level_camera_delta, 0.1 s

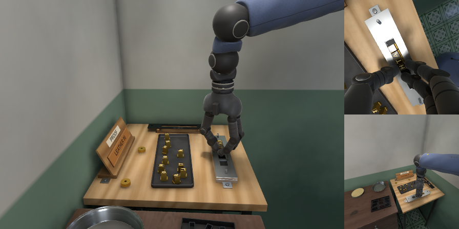R 142 363 655, 3 100 1, 83 -2 -55, 6, tips 0 -16 177, 15 16 179, -15 9 177. Base. Camera 406, -1 36 93, 100 1 0

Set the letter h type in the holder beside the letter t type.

R500500500500500500506t500497500i500504500m500504500
